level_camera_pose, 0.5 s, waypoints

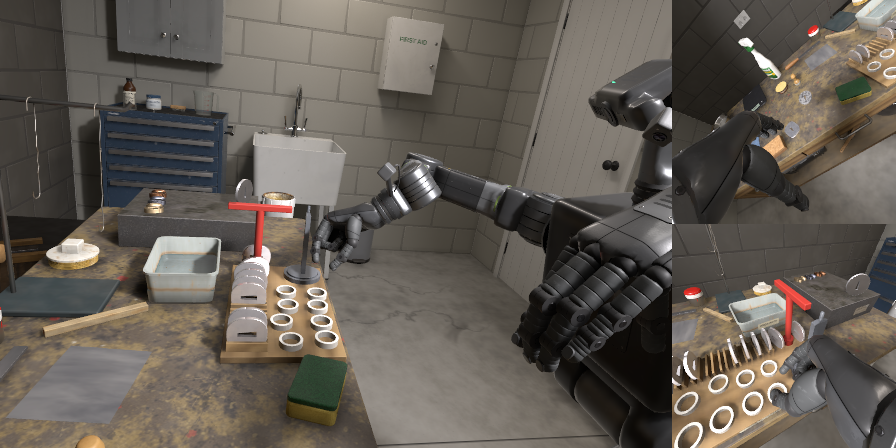R 19 324 749, -33 82 -47, -82 0 57, 14, tips 15 26 124, 16 66 125, 6 43 74, -10 40 66, -21 39 59. L 232 173 301, 0 100 0, 99 0 16, 96, tips 15 12 123, 21 -106 124, 4 -106 125, -13 -107 122, -28 -104 102. Base. Camera 411, 4 32 95, 99 -12 0
R505581437467582453418500557014t500500500i500500500m500500500r500500500l500500500 L558543325500600500599500516096t500500500i500500500m500500500r500500500l500500500 B500500500

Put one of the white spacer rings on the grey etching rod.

R504594436467582453418500557034t500488500i499514500r501500501l501500500
